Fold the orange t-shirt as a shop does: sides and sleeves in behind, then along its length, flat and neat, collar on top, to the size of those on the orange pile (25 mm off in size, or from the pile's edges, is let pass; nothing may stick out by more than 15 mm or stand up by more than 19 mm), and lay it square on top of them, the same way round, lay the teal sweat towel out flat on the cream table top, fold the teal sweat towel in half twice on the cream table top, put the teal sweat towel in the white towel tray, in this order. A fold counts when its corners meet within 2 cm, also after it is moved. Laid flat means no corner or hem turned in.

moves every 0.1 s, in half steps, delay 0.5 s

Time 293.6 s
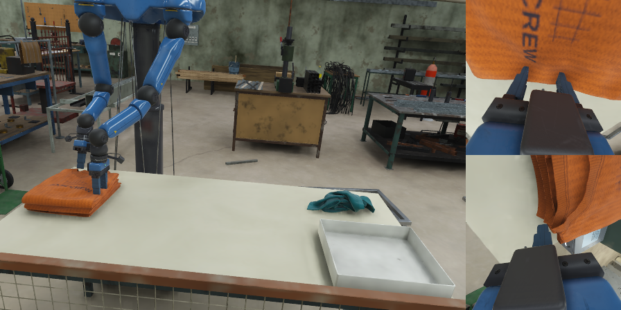C520 R326672637498591458494458409000e325592738 L370673581499600491507509599059e407581649

R500500500
hold
hold
hold
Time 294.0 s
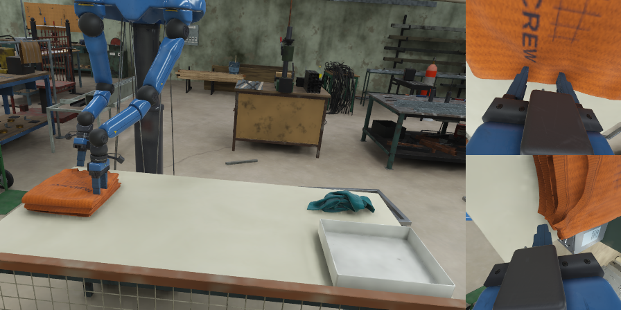C520 R325670639498591458494458409000e326592740 L370673581499600491507509599059e407581649

L500502500
hold
hold
hold
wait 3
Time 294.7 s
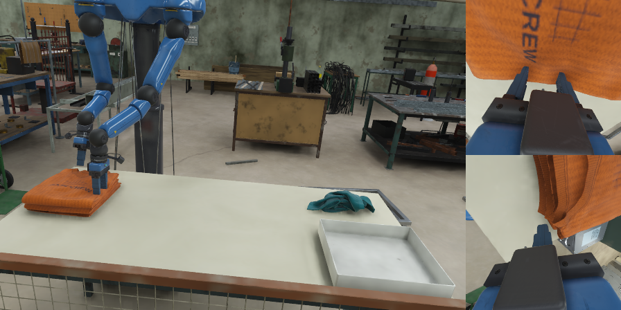C520 R325670639498591458494458409000e326592740 L370673581500600491507509599059e406581649

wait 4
R494482500502500500510 L500482498
R486466500504500500500 L500464500
R480456501506500500500 L500452500
R474452499508500500518 L502448500
R468454493508500500500 L506448502498500500500
R464458487508500500509 L516450504496500500500
R461460477510500500500 L530452507494500500500
R457464465510500500508 L544456511494500500500
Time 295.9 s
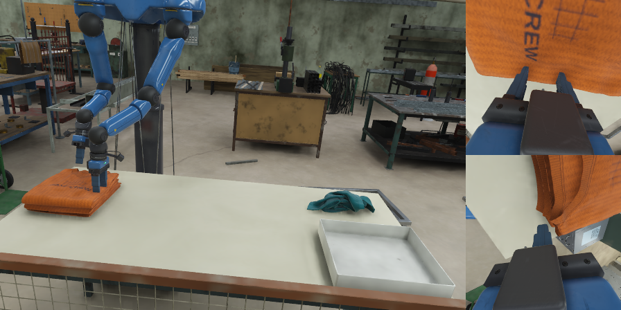C520 R323666639498591459494459409000e327591740 L370669581500600491507509599059e408582651

R459470459510500500500 L554464512494500500500
R461476457508500500505 L558470514494500500500
R465484459508500502500 L556478514496500500500
R469490465506500502500 L548484513496500500500
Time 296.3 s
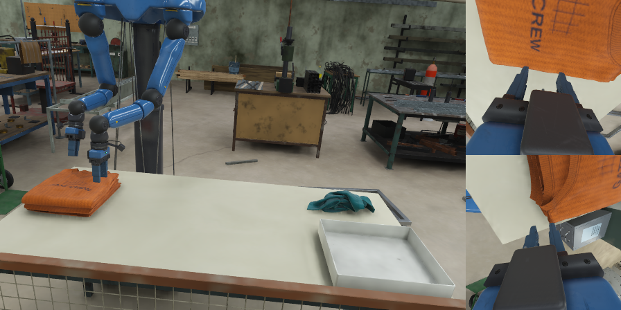C520 R316655637498594466494466406027e333594734 L373656581499599489507511599059e413588658

R481494481 L526492507
L508498504
R500500500500500500500
hold
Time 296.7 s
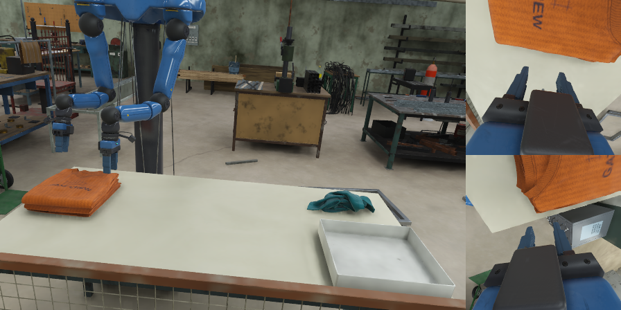C520 R307649628499596472494472404040e331597719 L384648584499599484507516599059e420593667

hold
R502498500
Re500508498 Le498508498
R500498500e500516498 L500498500e498516498
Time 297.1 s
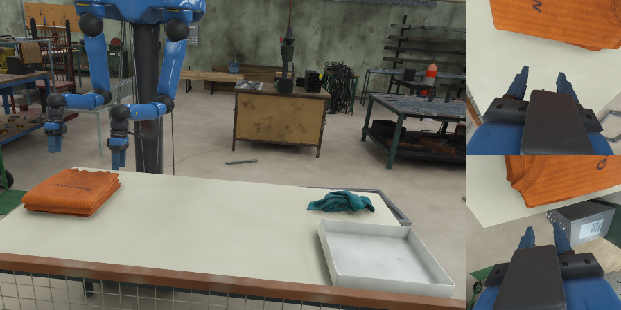C520 R303648625498597474494474404040e330598715 L389647585499599483506517598059e422594669

Re498522496 Le498520498
Re498526496 Le498524496
Re498532494 Le498528496
Re498536492 Le498532494
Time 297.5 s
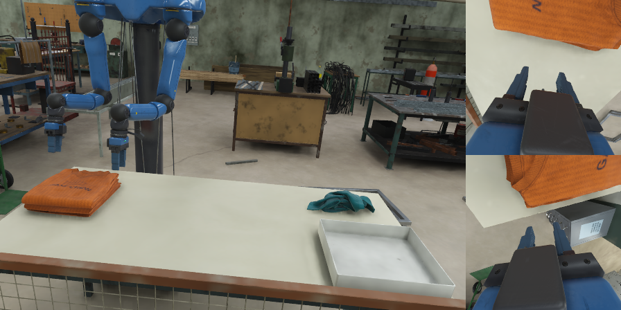C520 R304648625498597474494474404040e330599715 L389647586499599483506517598059e422594669

Re498538492 Le496534492
Re496540490 L500498500e496536492
Re496542488 Le496536490
Re496542486 Le496536490
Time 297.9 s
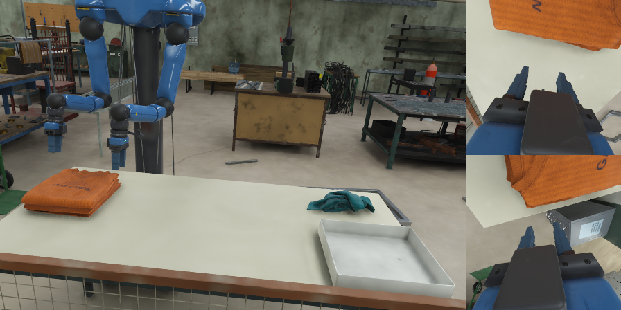C520 R303648625498597474494474404040e330602715 L389647586499599483506517598059e422598669

Re496542484 Le496536490
Re496542484 Le496536488
Re493542482 Le494536488
Re493542482 Le494534486
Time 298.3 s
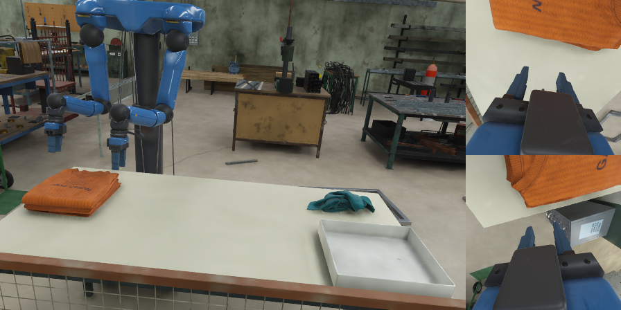C520 R304648625498597474494474404040e329613713 L389647585499599483506517598059e421608667

Re493536482 L500500500e494530488
R500500500e496530484 Le496526490
Re496526486 L500500500e496520490
R500502500e496520488 Le496516492
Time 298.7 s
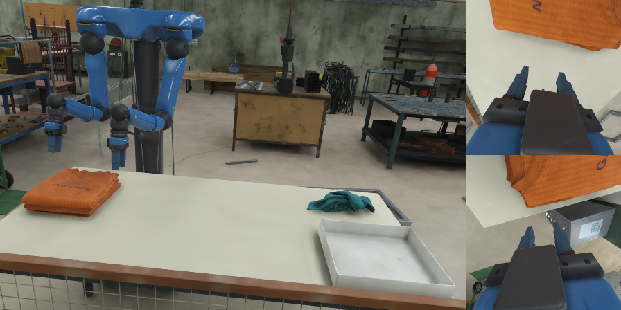C520 R304648625498597474494474404040e328622709 L389647585499598483506517598059e420616665

Re498514492 L500502500
hold
hold
hold
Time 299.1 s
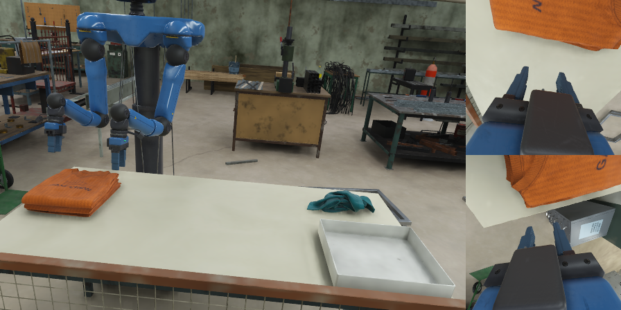C520 R303648625498597474494474404040e327628707 L389647585499598483506517598059e419621663

hold
hold
hold
hold
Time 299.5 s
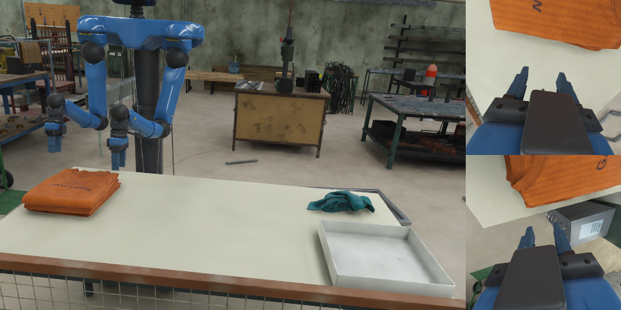C520 R303648624498597474494474404040e326631705 L389647585499599483506517598059e419623662

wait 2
R505500480502500500500 L490500486
R509500458504500500503 L479502473502500502500
R510504444504500500500 L473504461502500506500
R512506440504500500506 L471508457502500506500
R514508436506500500500 L469510457502502506500
R514510436506502498503 L467512457502502508500
R514514436506500498500 L467516455502500508500
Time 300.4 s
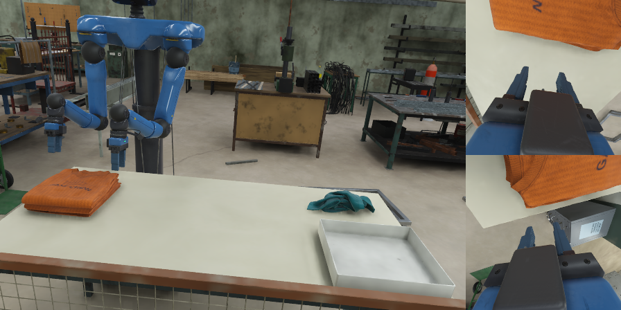C520 R304648623498597475494475403040e326631703 L389647584499599483506517598059e418623661

R514518436506500500503 L467520457504500510500
R514522440506500500500 L469524459504502510500
R512524446506500500503 L471528463502502510500
R511526454506500500500 L475530469502500508500
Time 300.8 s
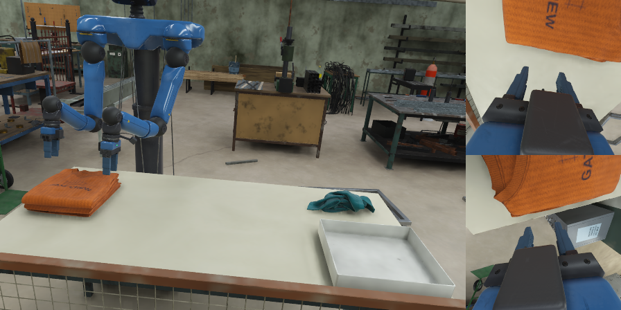C520 R307650608498598479494479402049e323630687 L381649574494599485507515599059e414617651

R509528462506502500500 L481530475502500508500
R507530472506502500500 L485530480502500510500
R503532480506500500505 L488532486504502510500
R502532488506500498500 L492532494504502508500
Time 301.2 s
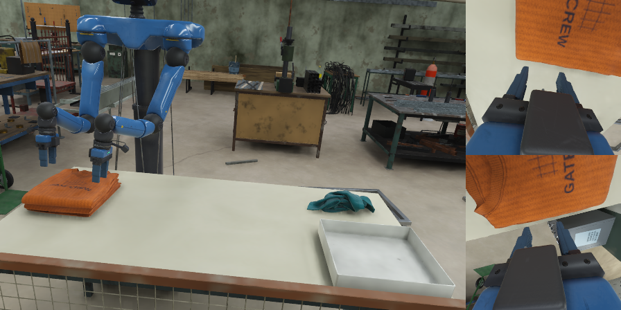C520 R310654594499599485493485401055e322627675 L374654565487599489506512599059e411611643

R502530494504500498500 L496530496
R500534500502500500500 L498532500500500502500
R500536500 L500532502
R500536502 L502532502
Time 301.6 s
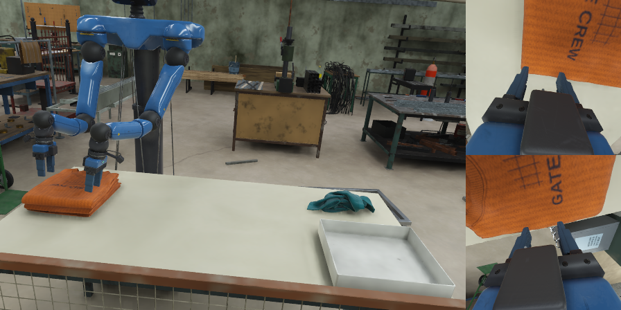C520 R312660587499599489492489401055e322624669 L370661560482598491506510599059e411608639

R500532502 L500528500
R500520500 L500516500
R500506500 L500502500
R500486500 L500488500
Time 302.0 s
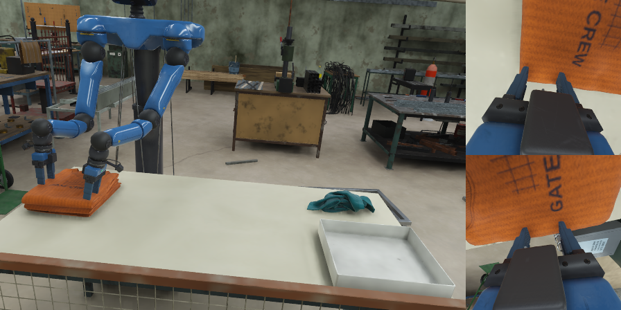C520 R312668585500600493492493401060e322624667 L369668559478597493506508599059e411606637

R500470502 L500478500
R500462500 L500472500
R500462498 L500470500
R500468488 L496470502
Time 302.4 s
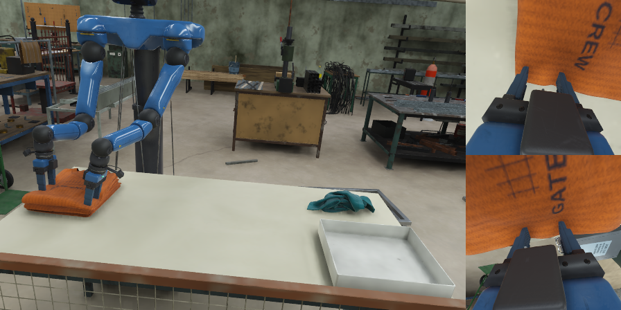C520 R312674585500600493492493401060e322624668 L369673559478597493506508599059e411605637

R499476474 L490474502
R499482454 L474480503
R496490438 L460484501
R496498430 L454496501
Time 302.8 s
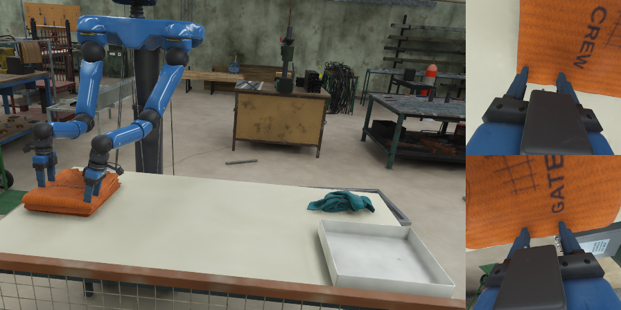C520 R312668585500600493492493401060e322623667 L369669559478597493506508599059e411606637

R496506434 L454508503
R498512448 L466516505
R499518466 L482520503
R500526484 L492526502
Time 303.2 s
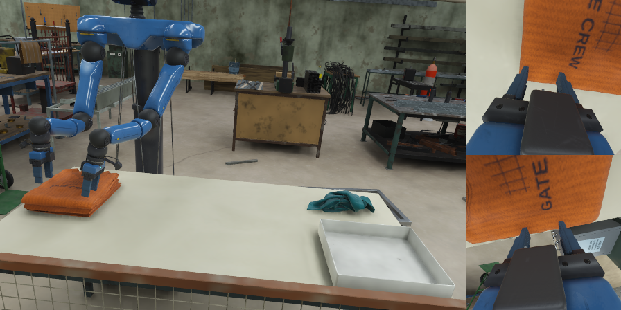C520 R312663579500600493492493401060e321621661 L366664559478597493506509599059e409606637

R500534496 L498526500
R500536500 L500526500
R500534502 L500524500
R500520502 L500516500
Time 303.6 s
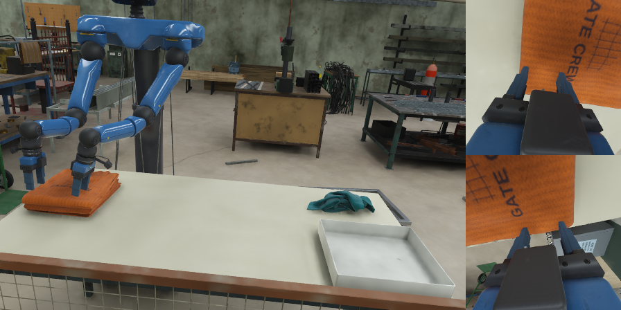C520 R311664565500600493492493401060e320612649 L357665560478597493506508599059e405602636

R500508500
hold
hold
hold
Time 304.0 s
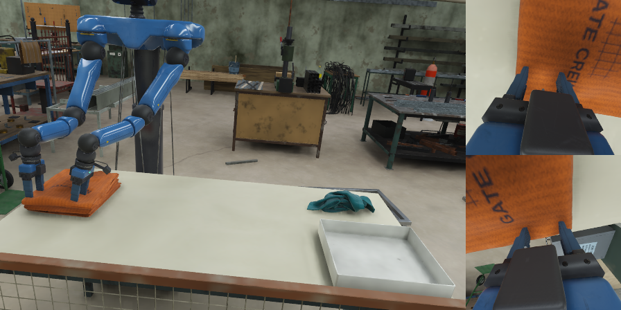C520 R311672563500600493492493401060e320611647 L356672560478597493506508599059e403600634

hold
hold
hold
R500482500 L500482500
R500464500 L500464500
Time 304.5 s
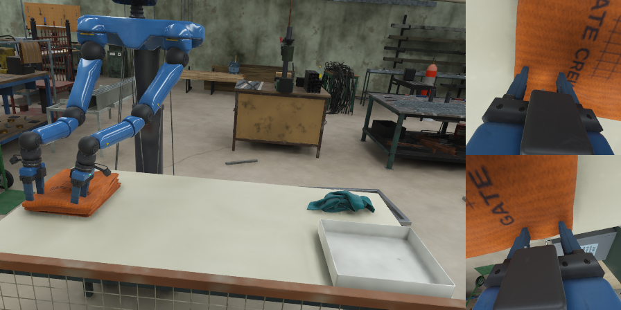C520 R311674563500600493492493401060e320611647 L356673560478597493506508599059e403600634

R500458500 L500460504
R506460500 L500464512
R526466499 L499472536
R548474497 L498482558
R558494496 L498500570
R556516496 L498514566
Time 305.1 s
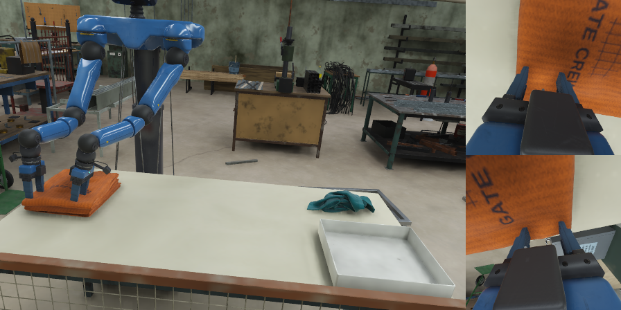C520 R311669563500600493492493401060e320611647 L356668560478597493506508599059e404602636

R534532499 L499526542
R510538500 L499534518
R500542500 L498540504
R498538500 L498538500
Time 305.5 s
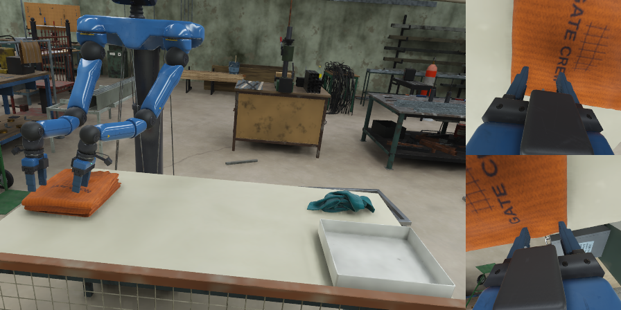C520 R318663562500600493492493401060e323611646 L356663569478597493506509599059e406611645

R500522500 L500522500
R500506500
R500490500 L500488500
R500480500 L500472500
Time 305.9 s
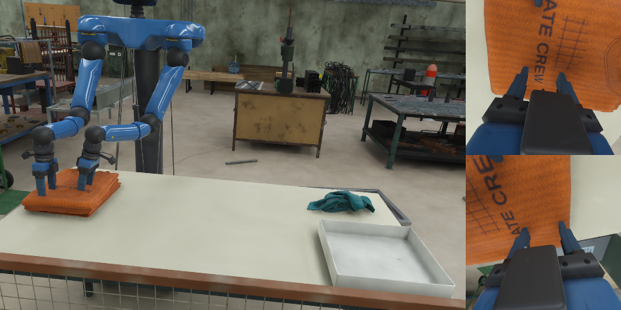C520 R324670562500600493492493401060e325611646 L356669577478597493506509599059e408615650

R500474500 L498462500
R500472500 L500460500
R500470500 L502460500
R500472504 L504464500
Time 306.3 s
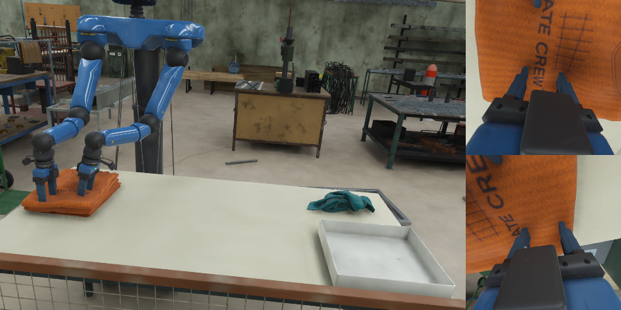C520 R324674562500600493492493401060e325611646 L355673577478597493506508599059e408615650

R506474514 L512466502
R511480526 L522468501
R515488536 L532470501
R517496539 L542470503
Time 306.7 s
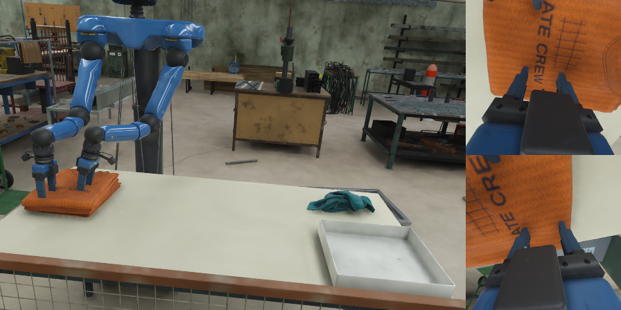C520 R324669562500600493492493401060e325611646 L355666577478597493506508599059e408615650

R515508538 L552474504
R513516532 L556476502
R509522518 L562480502
R504526506 L566486502
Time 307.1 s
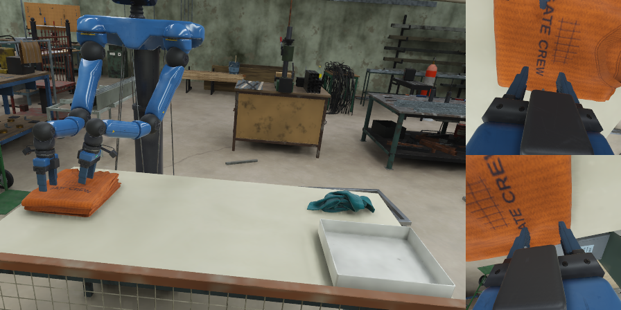C520 R325663566500600493492493401060e326614651 L359657577478597493506508599059e409615650

R500528502 L564490502
R500528500 L560494502
R500526500 L554496502
R500522500 L546496503
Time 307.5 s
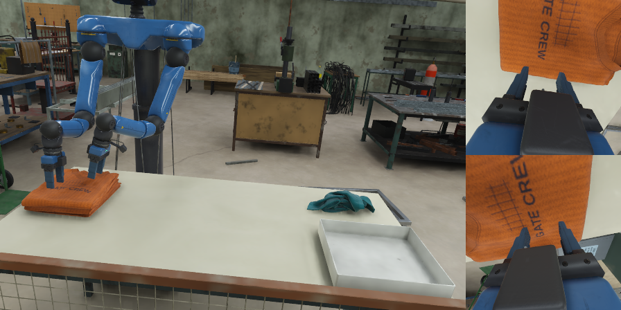C520 R329665573500600493492493401060e327618657 L370652577477597493506509599059e415618652

R500514502 L528498503
R500502500
R498484500
R498466500
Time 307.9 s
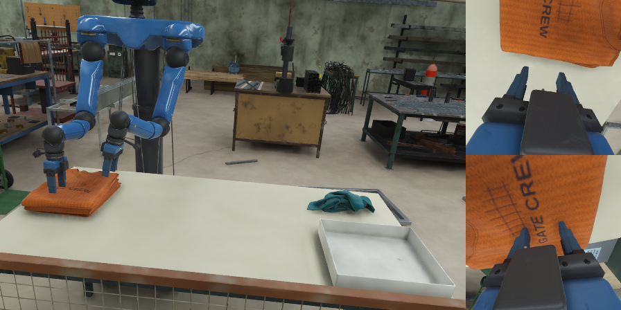C520 R329671574500600493492493401060e327619657 L384650578477597493506508599059e421620654

R500458498
R506460494 L500500500
R521468475
R537478457
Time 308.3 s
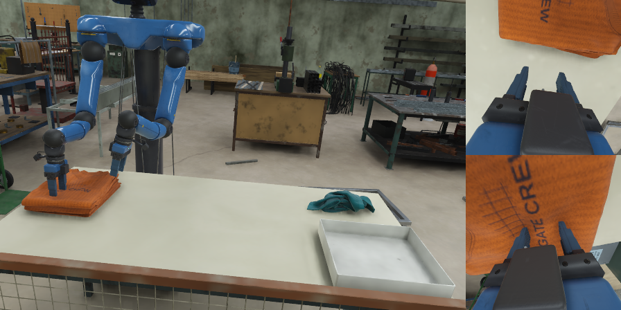C520 R329673574500600493492493401060e327619658 L389649578477597493506508599059e422620654

R544494447
R542514449
R527528467
R510534488
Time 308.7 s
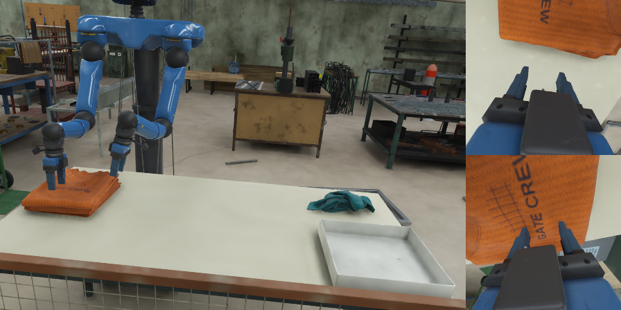C520 R330665573500600493492493401060e328617655 L389650578478597493506508599059e422620654

R500540500
R498538502
R500524502
R500506500
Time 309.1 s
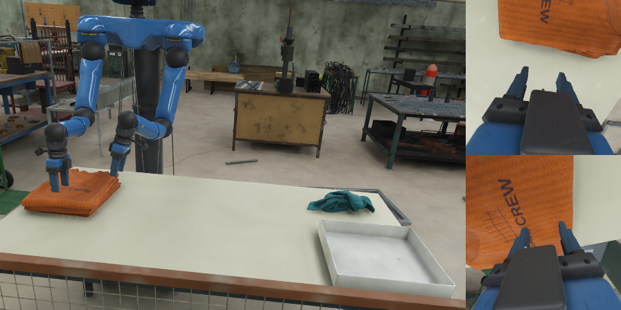C520 R339665562500600493492493401060e332610645 L389650578478597493506508599059e422620654

R500486500
R500470500
R500460500
R500458500
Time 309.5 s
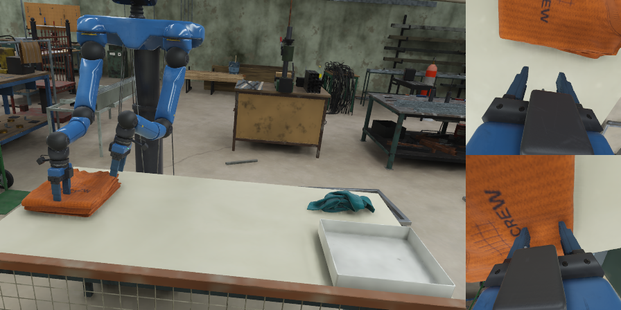C520 R339673561500600493492493401060e332609645 L389649578478597493506508599059e422620654

R500460500
R498464500
R496470502498500500500
R494474506496500500500
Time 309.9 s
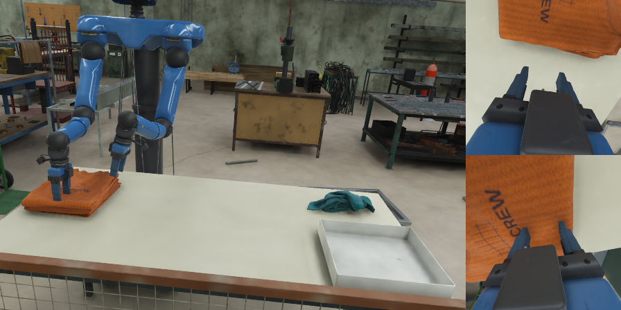C520 R339669561500600493492493401060e332609645 L389650578478597493506508599059e422620654

R488476512494500500500
R483476519494500500500
R479478525494500500500
R477480529494500502500
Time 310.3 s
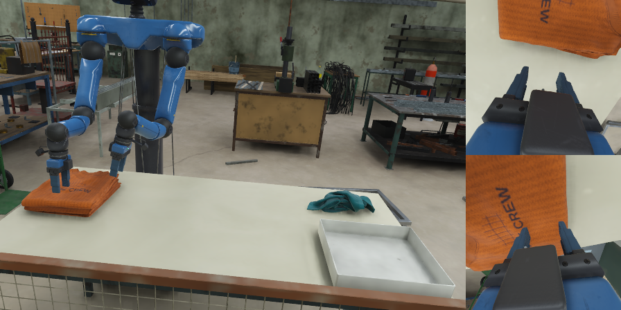C520 R339662561500600493492493401060e332609645 L389650578478597493506508599059e422620654

R483488519
hold
R500500500
hold
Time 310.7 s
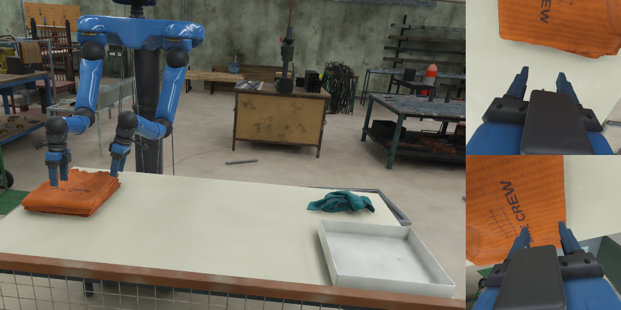C520 R336656564500599488492488401060e330614650 L389650578478597493506508599059e422620654

R498498502
R483492519496498500500
R467484537494498500500
R460484549494500500500
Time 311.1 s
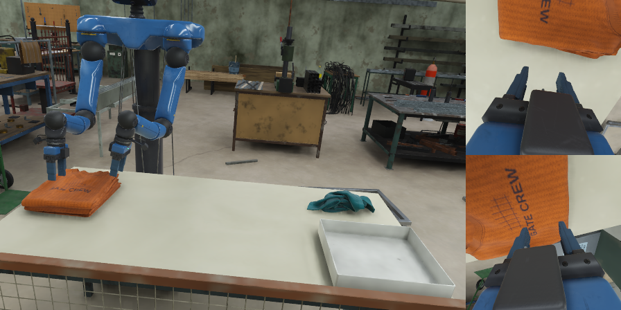C520 R333654567499599486493486401060e329616653 L389649578478597493506508599059e422620654

R454486551494500500500
R452488554494500500500
R452490554494500500500
R452494554496500500500
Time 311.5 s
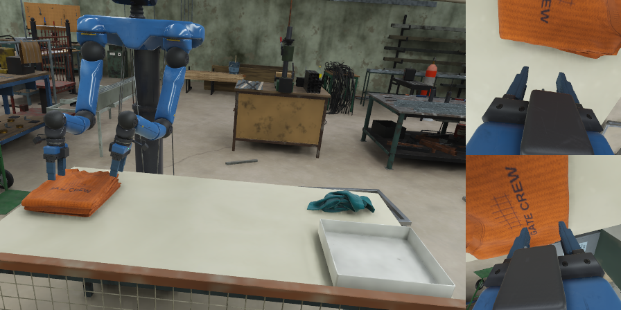C520 R332653569499599485493485401060e328617655 L389650578478597493506508599059e422620654

R454494553496500500500
R456496551496500500500
R458498549
R461498545498500502500
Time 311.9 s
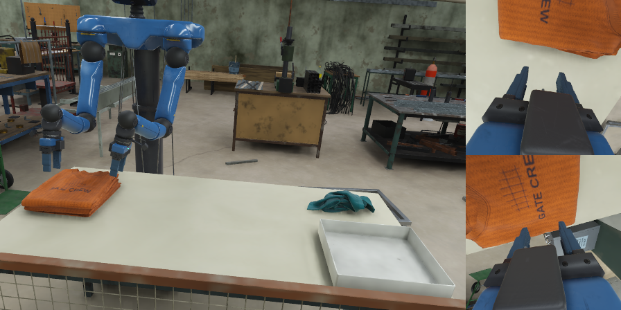C520 R322650580499598480493480402060e325623666 L389650578478597493506508599059e422620654

R467498537496500502500
R481500521498500500500
R494500506
hold
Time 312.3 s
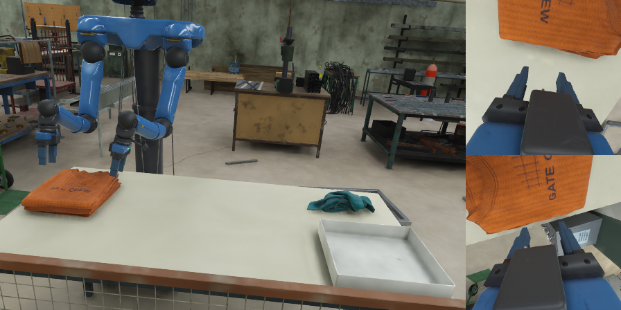C520 R311648591499597476493476403060e322627676 L389650578478597493506508599059e422620654

hold
R502502508500500500495 L494500510498500498497
R506506516502500500488 L489500522498500496492
R509508520 L483500533496498494500
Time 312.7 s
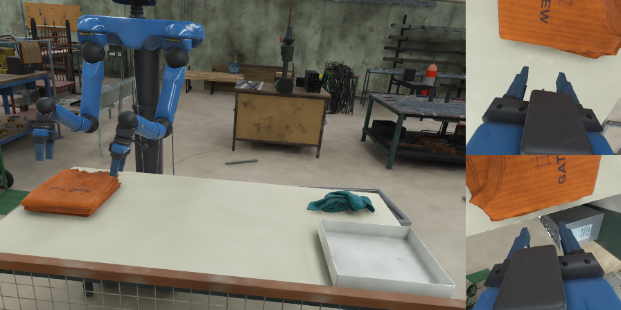C520 R304648599499596474494474404060e321629683 L389649578478597493506508599059e422620654

R511510522502500500480 L481502537496498494491
R513512524502500500500 L481506537496498494500
R513514526502500500491 L479508539496500492492
R513516526502500500500 L477510541494500490500
